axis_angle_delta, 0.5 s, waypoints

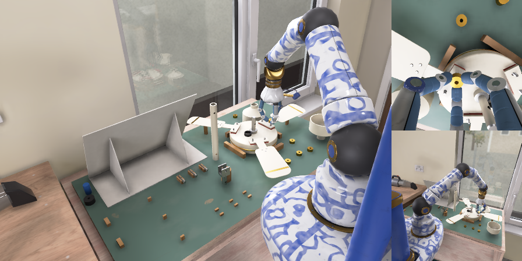R 534 -283 117, -1 0 -100, 0 100 0, 16, tips 0 -16 146, 14 8 146, -13 8 146. Base. Camera -174 554 733, 72 -47 -52, -58 -81 -8

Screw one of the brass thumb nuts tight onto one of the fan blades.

position: 0.0 0.0 -0.8; gripper: 0.1; thumb: 0.0 1.0 -0.4; index: -1.1 -0.8 -0.6; middle: 1.2 -0.8 -0.6
base: 0.0 0.0 0.0
